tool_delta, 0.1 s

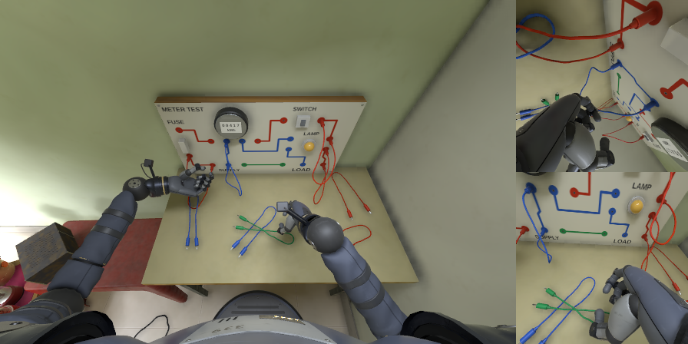R 76 578 257, -46 89 4, 35 14 93, 16, tips 17 25 106, 18 69 107, 7 44 74, -10 41 66, -21 39 59. L -163 504 406, 87 -39 29, -35 -92 -17, 17, tips 17 -24 107, 17 -69 108, 6 -43 74, -10 -40 66, -21 -39 60. Base. Head 0 52. Camera 695, 0 78 62, 100 0 0

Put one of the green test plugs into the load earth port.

R539494536498492492500t500499500i500500500m500500500r500500500l500500500 L485505495506489514501t500500500i500500500m500500500r500500500l501500499 B500500500 E500500
